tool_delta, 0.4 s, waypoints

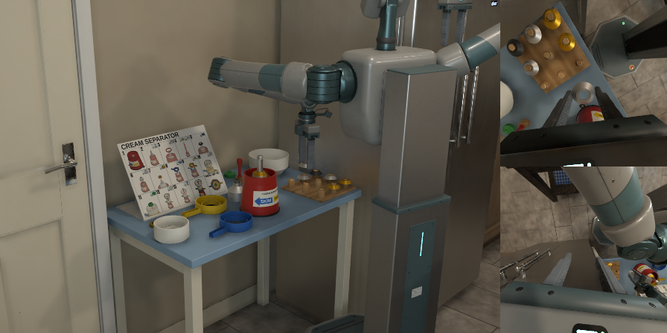R 744 265 2258, 0 100 -1, -86 0 -51, 60. L 220 733 2237, 1 100 0, 35 -1 -94, 57. Base. Camera 883, 0 32 95, 100 0 0

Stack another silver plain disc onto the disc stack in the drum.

R500500500500500500500 L354511414499499500496 B500500500
